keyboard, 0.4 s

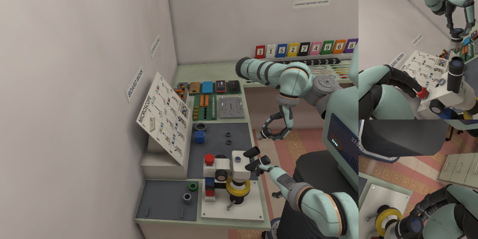R 248 553 589, -68 72 12, 52 59 -61, 24, tips 14 21 104, 19 57 105, 4 57 105. L 183 556 381, -22 88 41, 40 47 -79, 54, tips 12 -6 105, 17 -73 105, 3 -73 105. Base. Camera 1681, -8 62 78, 99 12 0

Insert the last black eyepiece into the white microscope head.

R> a4 f11 s36 i2 q3 j3 x15 L> s1
